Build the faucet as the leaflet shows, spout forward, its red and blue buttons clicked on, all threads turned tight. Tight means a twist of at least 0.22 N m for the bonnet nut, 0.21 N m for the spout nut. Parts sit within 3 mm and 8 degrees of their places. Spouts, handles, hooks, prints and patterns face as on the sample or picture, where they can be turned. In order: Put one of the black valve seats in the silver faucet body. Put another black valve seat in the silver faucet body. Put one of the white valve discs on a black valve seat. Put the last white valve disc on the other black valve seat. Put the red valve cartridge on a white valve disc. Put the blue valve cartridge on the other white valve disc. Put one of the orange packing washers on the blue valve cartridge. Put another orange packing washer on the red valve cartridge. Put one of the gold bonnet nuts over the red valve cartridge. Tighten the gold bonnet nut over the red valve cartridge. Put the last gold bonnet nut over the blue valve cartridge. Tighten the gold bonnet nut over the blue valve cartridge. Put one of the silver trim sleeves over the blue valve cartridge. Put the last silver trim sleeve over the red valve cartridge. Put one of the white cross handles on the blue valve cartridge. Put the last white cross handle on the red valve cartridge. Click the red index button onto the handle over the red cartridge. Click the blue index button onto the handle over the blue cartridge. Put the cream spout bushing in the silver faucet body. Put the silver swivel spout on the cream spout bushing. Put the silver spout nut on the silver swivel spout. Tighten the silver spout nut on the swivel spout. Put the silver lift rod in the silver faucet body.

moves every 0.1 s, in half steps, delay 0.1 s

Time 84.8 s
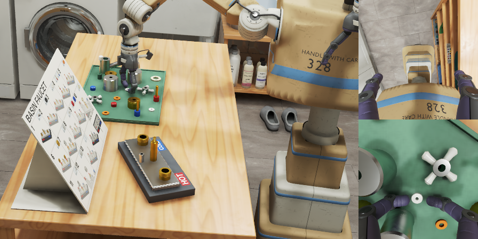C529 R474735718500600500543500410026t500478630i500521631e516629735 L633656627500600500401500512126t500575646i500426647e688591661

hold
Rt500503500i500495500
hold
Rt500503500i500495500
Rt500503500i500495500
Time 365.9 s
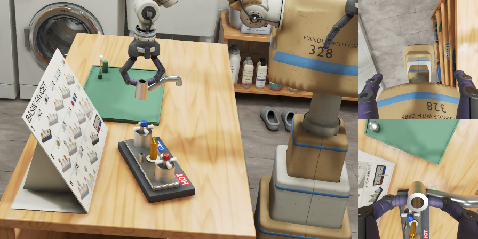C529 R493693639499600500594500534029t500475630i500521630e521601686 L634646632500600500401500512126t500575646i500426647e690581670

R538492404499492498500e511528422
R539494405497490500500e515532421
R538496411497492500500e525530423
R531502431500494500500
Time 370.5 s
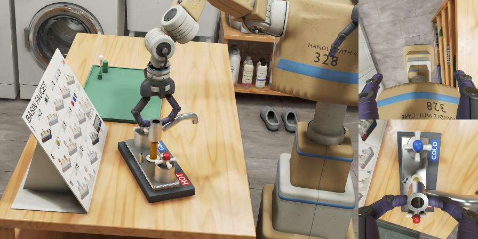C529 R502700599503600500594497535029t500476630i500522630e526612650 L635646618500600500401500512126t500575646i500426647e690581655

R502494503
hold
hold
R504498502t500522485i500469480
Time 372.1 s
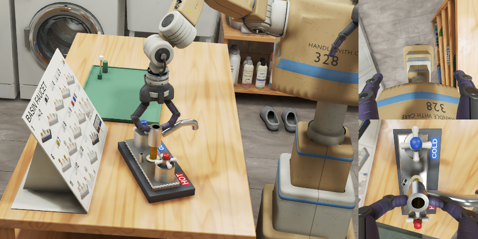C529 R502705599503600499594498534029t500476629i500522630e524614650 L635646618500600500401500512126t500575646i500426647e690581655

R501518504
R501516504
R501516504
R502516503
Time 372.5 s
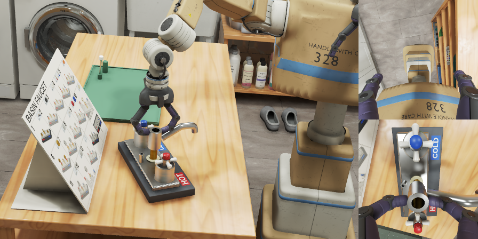C529 R502707599503600499594497534029t500476629i500522630e524616649 L635646618500600500401500512126t500575646i500426647e690581655

R502518503
R502518503
R501518504
R501516504
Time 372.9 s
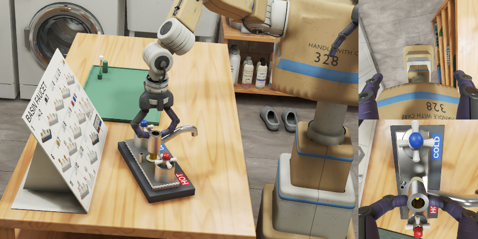C529 R502710599503600500594497534029t500476629i500522630e523617649 L635646618500600500401500512126t500575646i500426647e690581655

R502516503
R502516503
R502518503
R502518503
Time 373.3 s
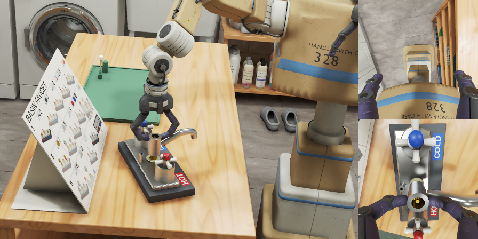C529 R502712599503600499594497533029t500476629i500522630e523618648 L635646618500600500401500512126t500575646i500426647e690581655

R502518503
R502518503
R502520503
R502520503
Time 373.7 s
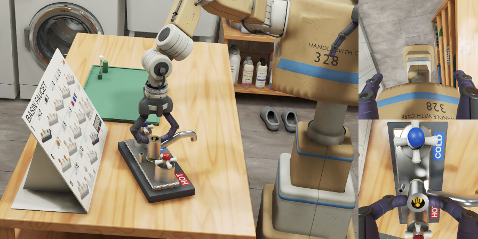C529 R502714599503600499594497534029t500476629i500522630e522620648 L635646618500600500401500512126t500575646i500426647e690581655

R502522503
R502520503
R504518505t500522488i500467477
R502496503500500500500
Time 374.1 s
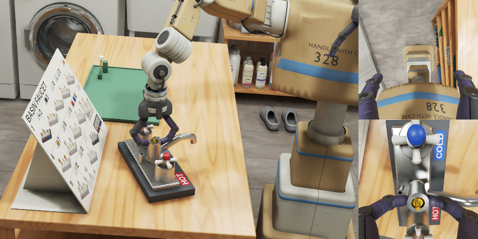C529 R502716599503600499594497533030t500476629i500522630e522621648 L635646618500600500401500512126t500575646i500426647e690581655

hold
hold
hold
hold
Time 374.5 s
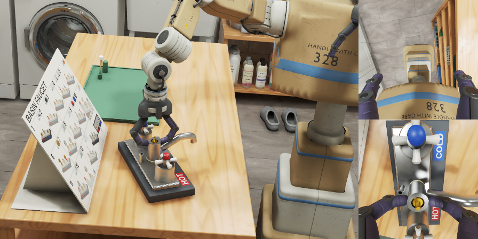C529 R502715599503600499594497533029t500476630i500522630e522620648 L635646618500600500401500512126t500575646i500426647e690581655

hold
R504498502t500512494i500481491
Rt500499500i500499500
R504496502t500498500i500502500
Rt500496500i500504500
Rt500493500i500507500
Ri500507500
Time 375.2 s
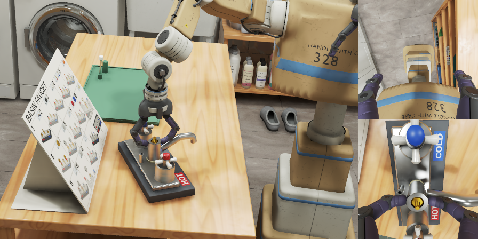C529 R502715599504600499594497533036t500472630i500525631e522620648 L634646618500600500401500512126t500575646i500426647e690581655

Rt500498500
Rt500501500
Rt500502500
R502496503i500502500
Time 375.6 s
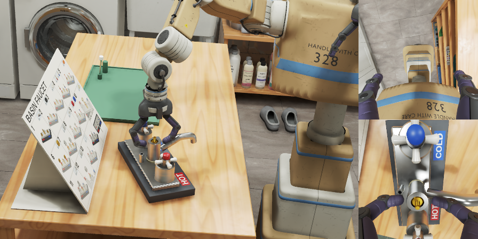C529 R502715599504600500594497533045t500470630i500531630e522620648 L635646618500600500401500512126t500575646i500426647e690581655

hold
R502496503i500501500
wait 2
R502474503t500503499i500498499
R503454510t500508498i500490497
R502448539500496503500t500513495i500481492
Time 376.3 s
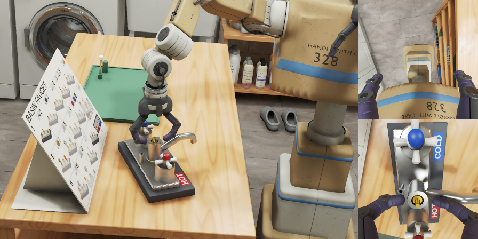C529 R502709601503600499594497534034t500475629i500526629e522617650 L635646618500600500401500512126t500575646i500426647e690581655

R497456572500492503500t500499501i500499501
R492472596498488501500
R489488608500484500500
R485498609503484500500
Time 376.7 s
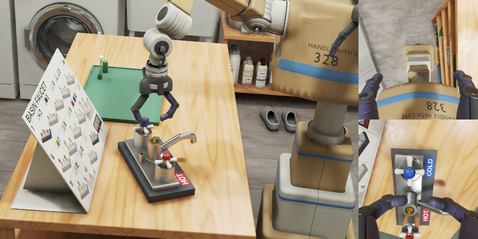C529 R500705618502600498591499541036t500473630i500526630e516610669 L634646618500600500401500512126t500575646i500426647e690581655

R479504608503484500500
R472512606501482502500
R466518604501482502500
R456520601501482502500
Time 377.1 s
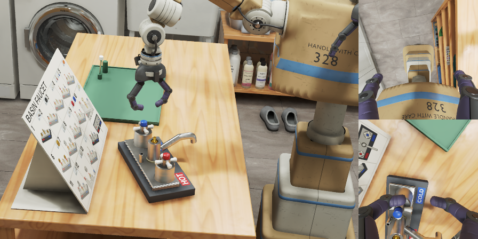C529 R494708641502600499585499553038t500472630i500527630e511612689 L635646618500600500401500512126t500575646i500426647e690581655

R448520594502482503500
R439522589502480503500
R429524582501480502500
R419524572501480502500
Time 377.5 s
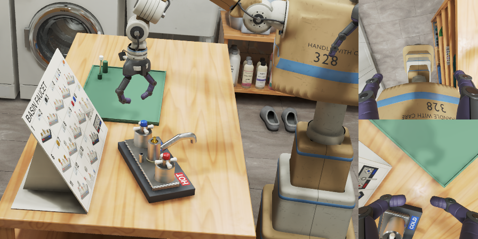C529 R478714661502600499575499566038t500472630i500527630e510614698 L635646618500600500401500512126t500575646i500426647e690581655

R414524562500480503500
R409526552501480504500
R406526538501480504500
R411524528500482503500
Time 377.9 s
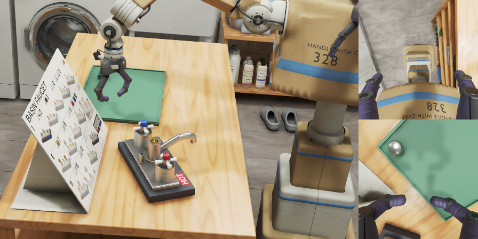C529 R461720670501600500566500575038t500472630i500527630e507622693 L635646618500600500401500512126t500575646i500426647e691581655

R420520518500486503500
R428518512500488503500
R443514508500490503500
R462508506500494503500
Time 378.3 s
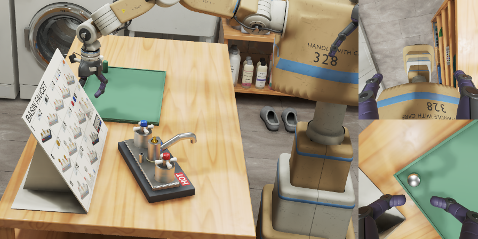C529 R445724673501600500558500581038t500472630i500527630e503635683 L634646618500600500401500512126t500575646i500426647e691581655

R485502504
hold
R506496501
hold
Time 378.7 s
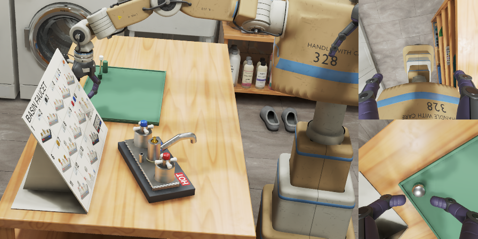C529 R442725673500600500558500582038t500472630i500527630e503638682 L635646618500600500401500512126t500575646i500426647e691581655

hold
hold
R507496502
hold
R507494502
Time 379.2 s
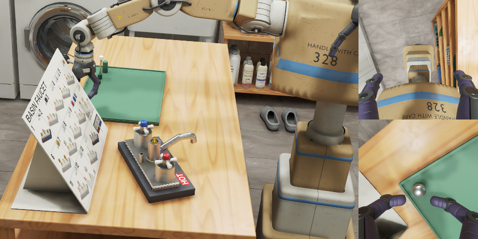C529 R442725673500600500558500582038t500472630i500527630e503638682 L635646618500600500401500512126t500575646i500426647e691581655

hold
R507496502
hold
R505506506
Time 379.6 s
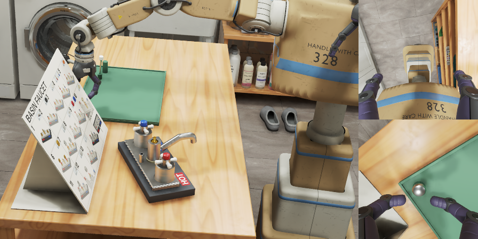C529 R443725673500600500558500582038t500472630i500527630e503638682 L635646618500600500401500512126t500575646i500426647e691581655

R504516509
R506522508
R505524504
R505522504
